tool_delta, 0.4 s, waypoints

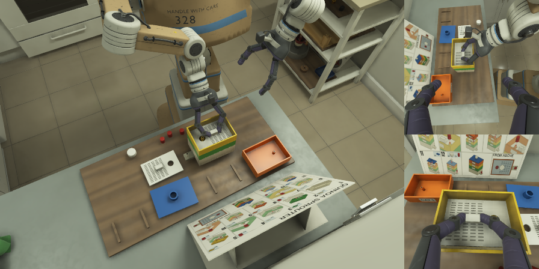R 32 865 501, 30 72 -62, -90 0 -43, 21, tips 0 -17 146, 0 20 146. L 144 691 594, -48 84 -23, -42 0 91, 112, tips 0 65 146, 0 -64 147. Base. Camera 988, -1 87 49, 100 1 0

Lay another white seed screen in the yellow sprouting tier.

R499501502500499500507t500496500i500504500 L500500500500499499501t500500500i500499500 B500501501
